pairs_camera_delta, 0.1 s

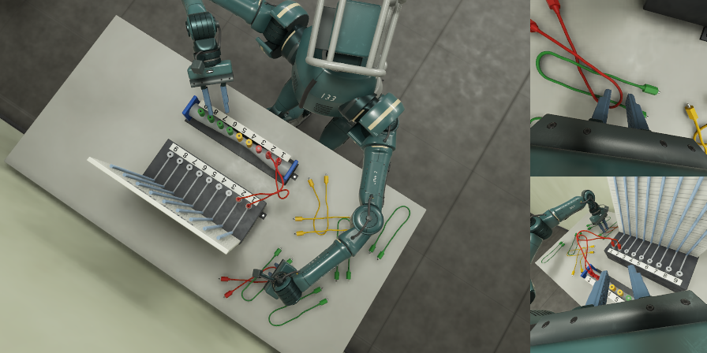R -128 -185 895, 13 85 50, -99 15 -1, 34. L 32 324 1122, -16 0 99, 57 -81 9, 27. Base. Camera 1187, 0 -13 -99

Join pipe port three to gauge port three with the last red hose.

R: position x=+0 y=+0 z=+0 | L: position x=-2 y=+0 z=+14 rotation rx=-0.1 ry=-0.1 rz=+0.0 | base forward=+0 left=+0 turn_left=+0.0
